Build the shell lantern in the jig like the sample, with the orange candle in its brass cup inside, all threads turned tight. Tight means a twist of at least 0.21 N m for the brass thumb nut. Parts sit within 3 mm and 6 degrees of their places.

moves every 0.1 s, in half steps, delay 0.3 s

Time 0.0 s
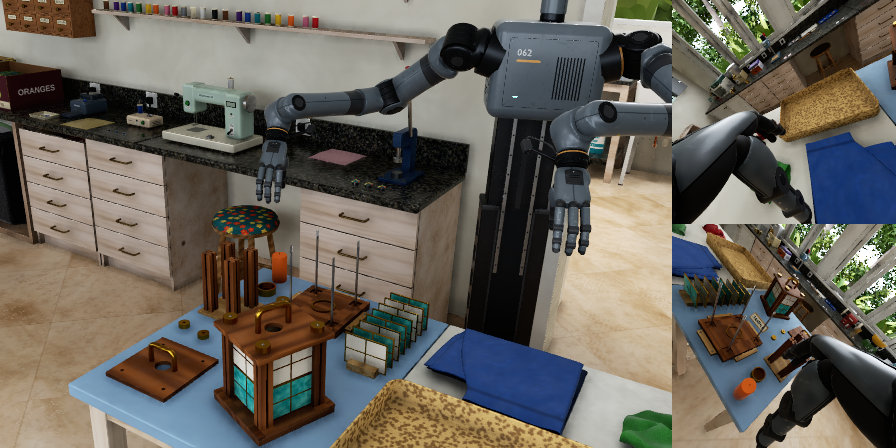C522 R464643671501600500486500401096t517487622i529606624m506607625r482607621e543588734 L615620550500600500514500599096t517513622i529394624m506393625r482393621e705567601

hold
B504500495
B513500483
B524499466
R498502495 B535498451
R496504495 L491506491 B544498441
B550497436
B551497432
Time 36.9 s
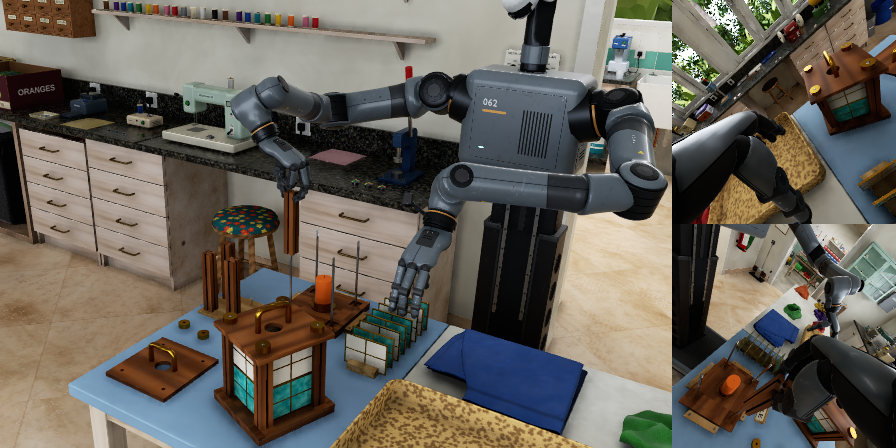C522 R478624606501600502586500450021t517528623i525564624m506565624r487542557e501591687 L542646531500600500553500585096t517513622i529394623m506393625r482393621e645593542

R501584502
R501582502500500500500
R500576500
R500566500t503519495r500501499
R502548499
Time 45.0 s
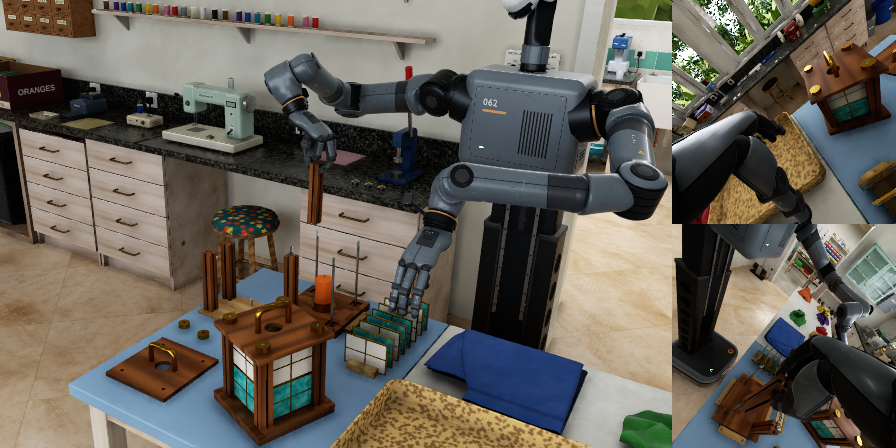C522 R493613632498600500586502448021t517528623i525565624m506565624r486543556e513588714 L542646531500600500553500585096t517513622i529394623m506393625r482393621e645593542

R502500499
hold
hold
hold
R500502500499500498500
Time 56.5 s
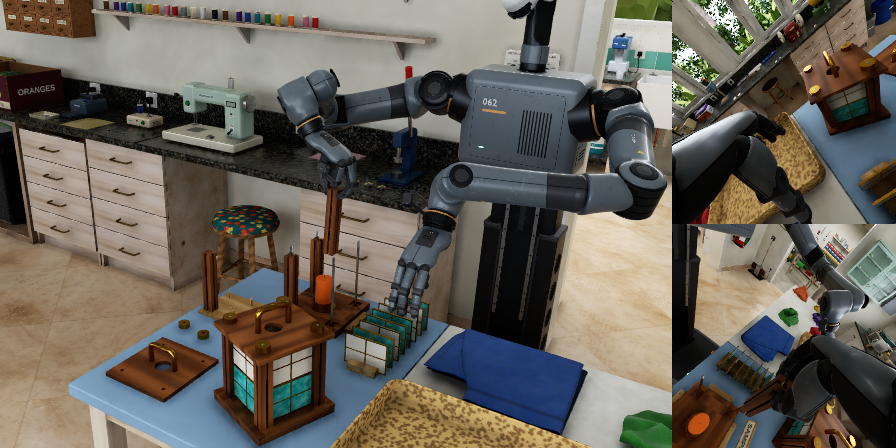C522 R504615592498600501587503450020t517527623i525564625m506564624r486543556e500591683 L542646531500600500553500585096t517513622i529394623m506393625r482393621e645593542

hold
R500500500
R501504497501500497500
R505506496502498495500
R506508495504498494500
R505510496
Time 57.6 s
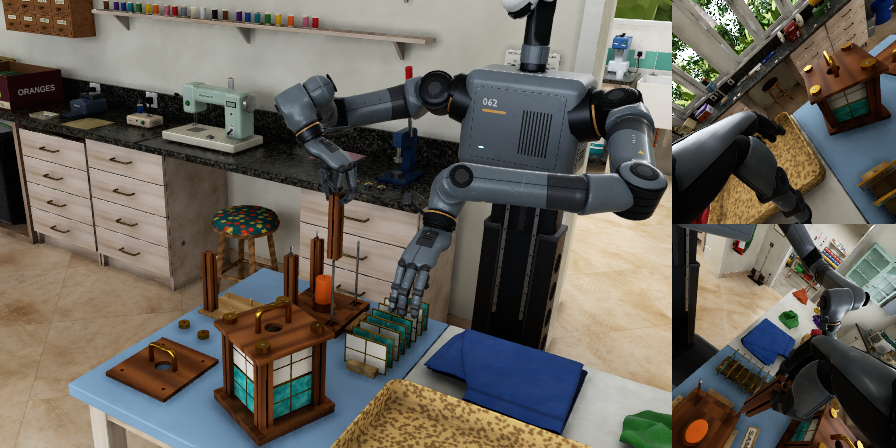C522 R505618591502600503587500451020t517527623i525564625m506564624r486543556e500593681 L542646531500600500553500585096t517513622i529394623m506393625r482393621e645593542

hold
hold
hold
R502514499
R502534499
R501558502
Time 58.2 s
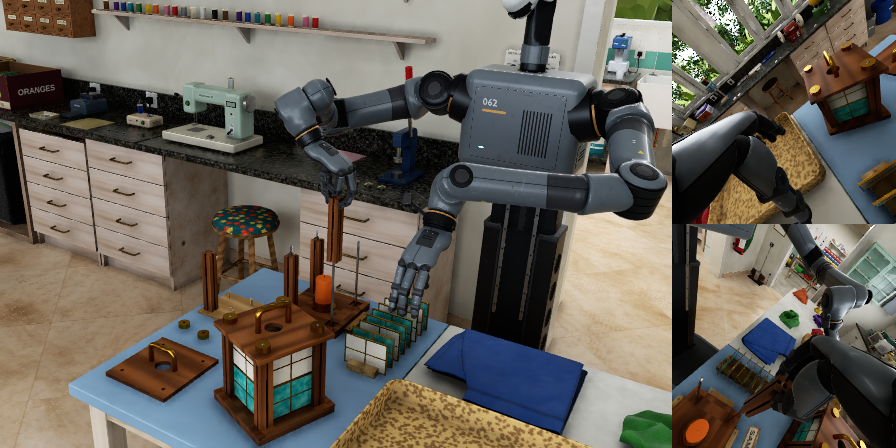C522 R505620591502600503587500451020t517527623i525564625m506564624r486543556e500593681 L542646531500600500553500585096t517513622i529394623m506393625r482393621e645593542

R500574500
R500582500e510524508
R500584500e510522507
R503584501t504520494i499488496m500491497
R502582499
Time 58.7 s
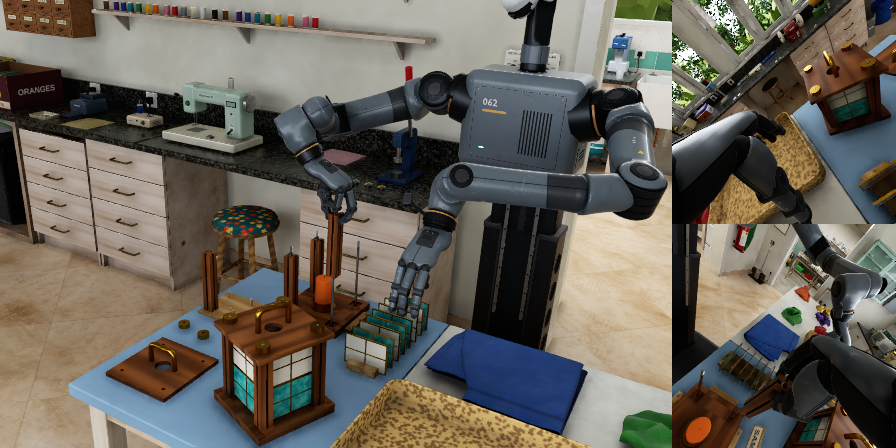C522 R505632591502600503587500451020t516527623i525564625m506564624r486543556e502598682 L542646531500600500553500585096t517513622i529394623m506393625r482393621e645593542

R502578499
R502568499
R502548499
R503530501
R502518499
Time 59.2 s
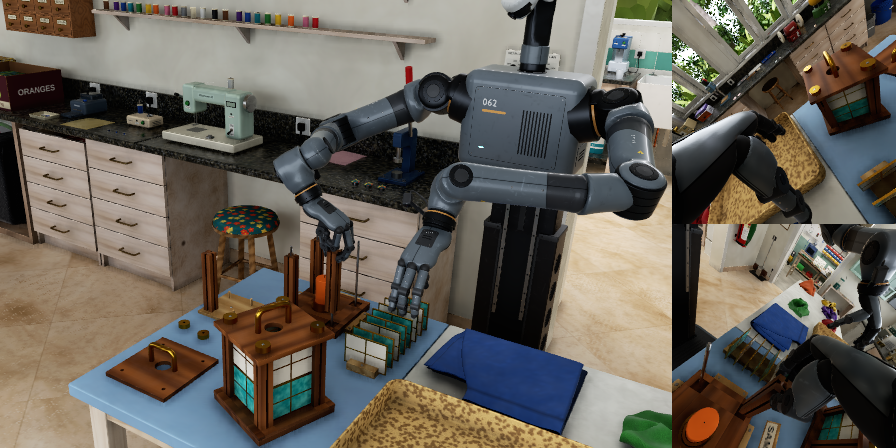C522 R505655591502600503587500451020t518527623i525564625m506563624r486543556e505605683 L542646531500600500553500585096t517513622i529394623m506393625r482393621e645593542

R502512499
hold
R502502499t501520494m500493497
R502500499
hold
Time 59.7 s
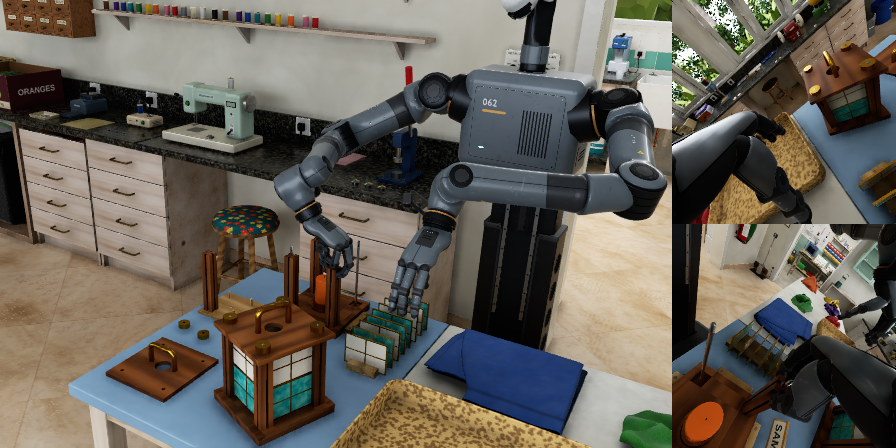C522 R505663591502600503587500451020t518527623i525563625m506563624r486543556e506608682 L542646531500600500553500585096t517513622i529394623m506393625r482393621e645593542

Rt501516496i499492497m500494498
R502498499t501505499i500497499m500498499
Rt501500500i500501500m500501500
Rt501499500i500501500
Rt500499500i500502500m500502500
R500498500t500498500i500503500m500503500
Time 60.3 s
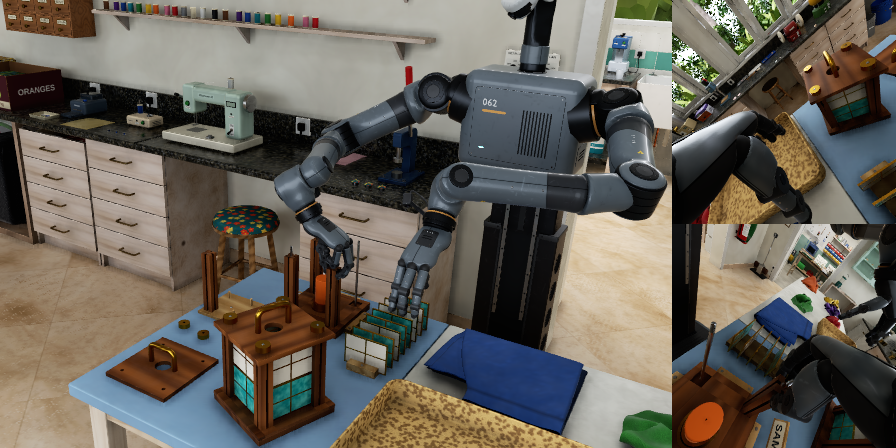C522 R505664591502600503587500451023t517525623i525564625m506564624r486543556e507608682 L542646531500600500553500585096t517513622i529394623m506393625r482393621e645593542

Rt500495500i501507500m500507500r500499502
Rt500493500i501508500m500508500r500499505
R500498500t499496500r500499505
R500486500t499499500r500499505
R500466500r500499505
R500440500t500501500r500499505
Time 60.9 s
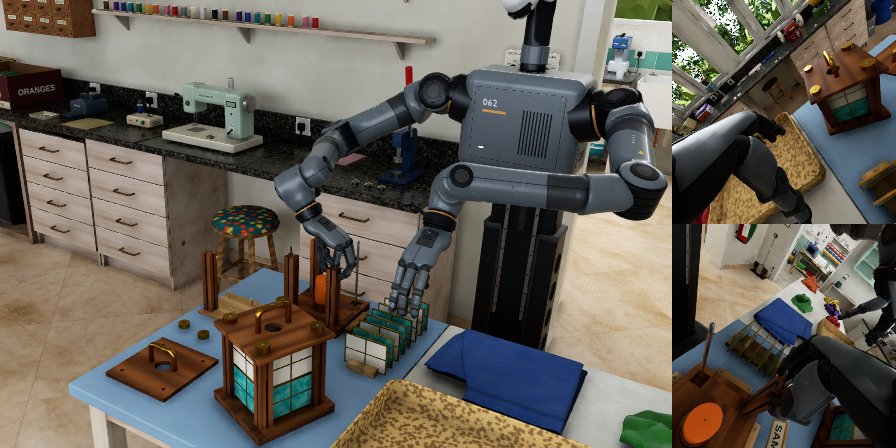C522 R505663591502600503587500451037t517519624i526572625m506572624r487542560e506608682 L542646531500600500553500585096t517513622i529394623m506393625r482393621e645593542

R498416501500502500500t500501500
R473428508500516500500
R440458514500536500500
R412488520500550500500
R397506525500558500500
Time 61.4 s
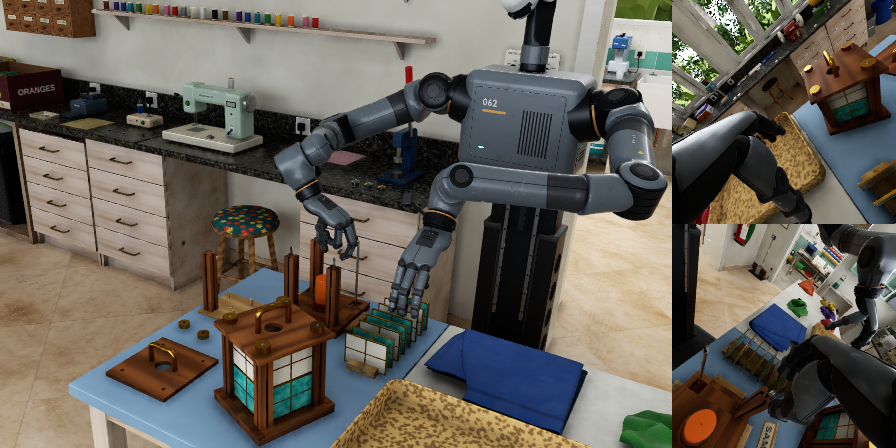C522 R504648591502600503586500449038t517519624i526574625m506574624r487540566e504604683 L542646531500600501553500585096t517513622i529394623m506393625r482393621e645593542

R393514525500562500500
R393516525501564502500
R393516525501564502500e503488521
R393516525501562502500
R393516525501562502500
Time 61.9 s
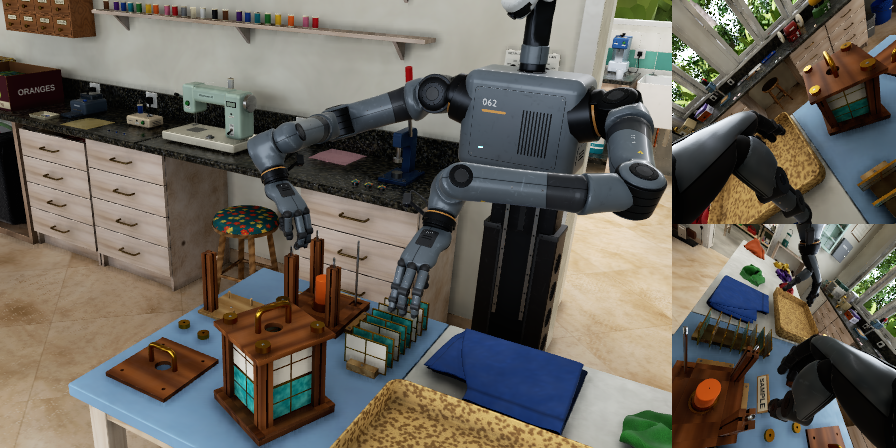C522 R479647597504600502549500413038t517519624i526574625m506574624r487540567e505599692 L542646531500600500553500585096t517513622i529394623m506393625r482393621e645593542

R393516525502564504500
R393516525500564504500
R393514525499562503500
R406516521501556502500
R422516516502546504500
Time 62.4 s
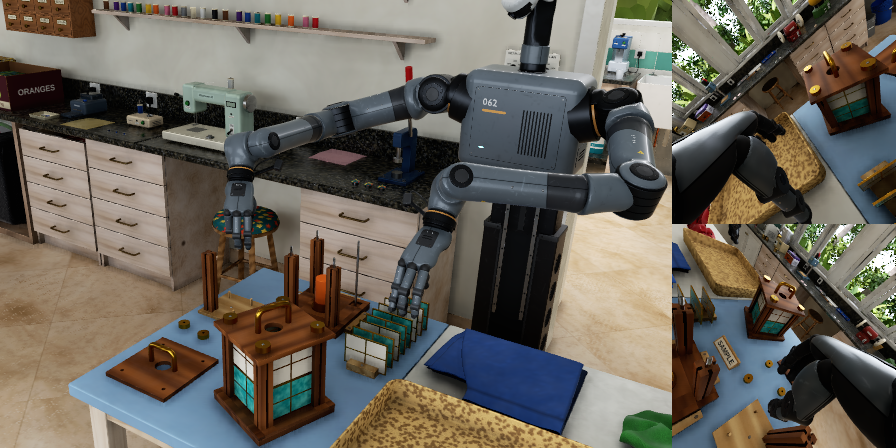C522 R449652604504600501490502401038t517519624i526574625m506574624r487540567e505598695 L542646531500600500553500585096t517513622i529394623m506393625r482393621e645593542

R450518510502530504500
R479518503501512502500
hold
R502504499
hold
